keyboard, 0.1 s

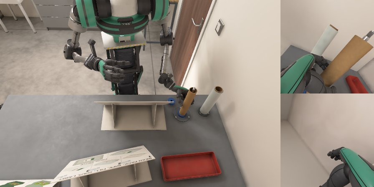R -47 498 511, 99 -11 -12, -15 -39 -91, 96, tips 15 -12 123, 21 106 124, 4 106 125, -13 107 122, -28 104 102. L 326 854 572, 21 32 -92, -98 1 -22, 54, tips 15 -12 125, 24 -81 126, 6 -82 125, -10 -40 66, -21 -39 59. Base. Camera 987, 3 80 60, 100 -4 0

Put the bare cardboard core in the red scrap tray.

L> x29 index 0 2 0 middle 0 2 0
